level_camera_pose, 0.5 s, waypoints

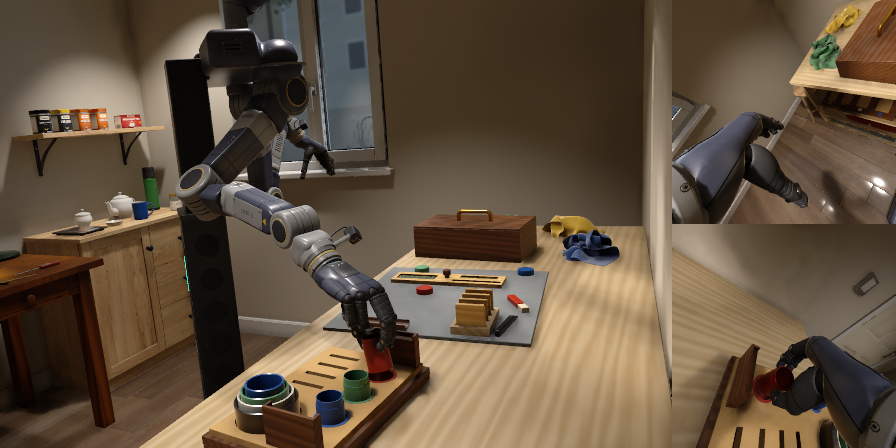R 31 345 839, 16 97 -18, 65 -24 -73, 32, tips 15 23 124, 24 69 126, 6 69 126, -10 43 56, -22 42 51. L -77 167 1907, 0 100 0, -84 0 -54, 96, tips 15 12 123, 21 -106 124, 4 -106 125, -13 -107 122, -28 -104 102. Base. Camera 432, -2 18 98, 100 9 0
R508586460516597482565476427032t500500500i500500500m500500500r500500500l500500500 L481542727500600500416500446096t500500500i500500500m500500500r500500500l500500500 B500500500

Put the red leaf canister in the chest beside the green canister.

R507589460517597482564475427017t502521495i499490498m500490497r500499500
